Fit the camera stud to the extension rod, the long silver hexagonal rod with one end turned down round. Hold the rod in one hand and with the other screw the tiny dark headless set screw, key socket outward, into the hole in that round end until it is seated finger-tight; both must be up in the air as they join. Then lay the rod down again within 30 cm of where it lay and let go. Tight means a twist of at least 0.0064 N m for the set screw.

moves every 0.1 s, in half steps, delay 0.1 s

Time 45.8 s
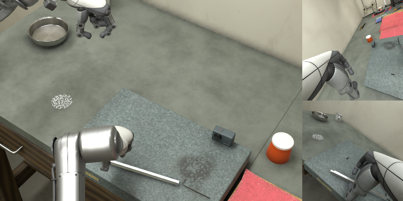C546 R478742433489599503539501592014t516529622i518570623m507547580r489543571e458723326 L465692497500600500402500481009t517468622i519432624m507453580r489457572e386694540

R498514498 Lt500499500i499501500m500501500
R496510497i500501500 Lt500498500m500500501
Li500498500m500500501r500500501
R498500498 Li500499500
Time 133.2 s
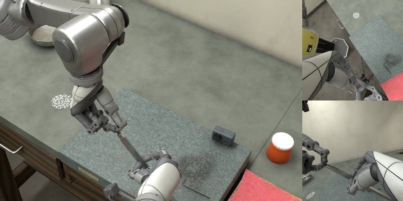C546 R498698398460559570576479562000t518541623i519562624m507549567r489546560e447725296 L485682406559572463554432451000t518457622i520442623m507453573r489455565e414651469

Rt498530482 L498500502555564467500
Rt498530482 L495500503555564467500
Rt498530482 L496500501553566467500
Rt498530482 L498500502553566467500
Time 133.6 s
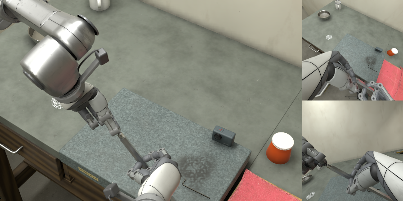C546 R498698398460559570576479562000t518541623i519562624m507549567r489546560e447725296 L485682406559573464507452413000t518457622i520442623m507453573r489455565e407644470

Rt498530482 L498500502553564467500t501495498i500503499m500500499
Rt498530482 L498500502553564467500
Rt498530482 L498500502553564467500
Rt498530482 L498500502552564469500
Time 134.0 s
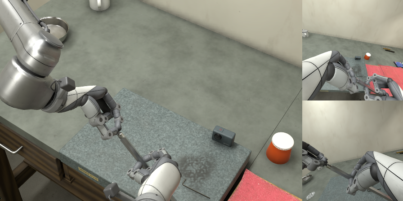C546 R498698398460559570576479562000t518541623i519562624m507549567r489546560e447725296 L485682406559573464456491411000t518457622i520441623m507453573r489455565e402640477

Rt498530482 L497500504550564469500
Rt498530482 L497500504550564469500e479502551
Rt498530482 L497500504551566467500
Rt498530482 L498500502551566467500
